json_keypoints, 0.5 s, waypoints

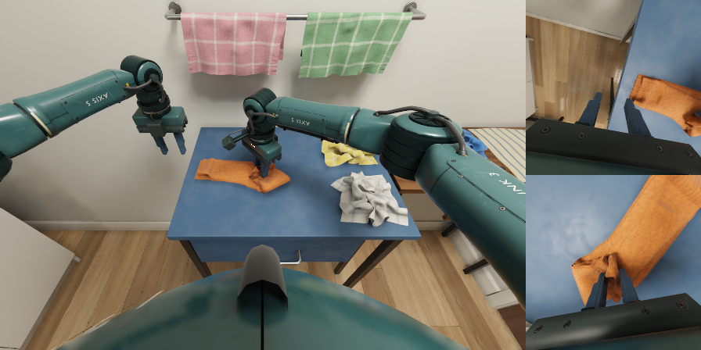R 542 4 204, 1 0 -100, 79 62 1, 22. L 569 249 261, 0 -1 -100, 0 -100 1, 40. Base. Head 0 48. Camera 108 0 666, 67 0 -74, 0 -100 0
{"right": {"points": [541.3, 4.0, 323.5, 525.6, -8.6, 203.4, 558.6, 17.3, 203.7]}, "left": {"points": [569.4, 250.0, 381.0, 569.2, 218.7, 261.3, 569.3, 279.1, 260.7]}, "base": [0.0, 0.0, 0.000], "head": [-0.002, 0.838]}

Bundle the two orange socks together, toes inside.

{"right": {"points": [538.3, -0.4, 349.2, 522.6, -11.8, 229.0, 555.6, 14.1, 229.5]}, "left": {"points": [569.4, 250.0, 381.0, 569.3, 218.7, 261.2, 569.3, 279.1, 260.7]}, "base": [-0.2, -0.2, 0.000], "head": [-0.002, 0.837]}
